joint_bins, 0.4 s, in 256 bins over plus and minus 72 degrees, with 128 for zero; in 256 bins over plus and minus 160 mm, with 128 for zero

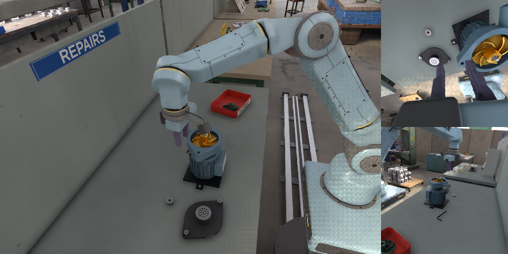R joints -1 31 27 79 -39 86 13, 585 169 221, 0 1 -100, -16 -99 -1, 35. Torso joints 413. Camera 388 629 648, 26 -75 -61, -96 -29 -6

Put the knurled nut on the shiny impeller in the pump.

117 143 123 121 128 118 156 122 128
